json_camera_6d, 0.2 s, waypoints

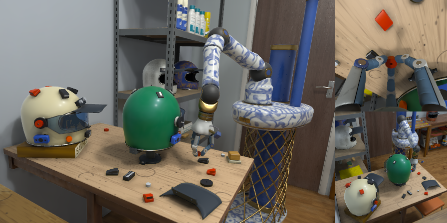R 127 171 978, -16 95 26, -99 -16 -2, 21, tips 0 -18 146, 16 9 145, -16 9 145. Base. Camera 429, 5 -98 -21
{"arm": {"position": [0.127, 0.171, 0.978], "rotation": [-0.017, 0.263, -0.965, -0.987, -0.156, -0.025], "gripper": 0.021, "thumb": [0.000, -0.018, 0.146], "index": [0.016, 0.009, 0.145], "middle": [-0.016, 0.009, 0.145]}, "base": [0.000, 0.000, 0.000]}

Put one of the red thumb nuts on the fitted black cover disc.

{"arm": {"position": [0.121, 0.161, 0.965], "rotation": [-0.079, 0.348, -0.934, -0.931, -0.360, -0.056], "gripper": 0.006, "thumb": [0.000, -0.005, 0.140], "index": [0.000, -0.001, 0.136], "middle": [0.001, -0.001, 0.136]}, "base": [0.000, 0.000, 0.000]}
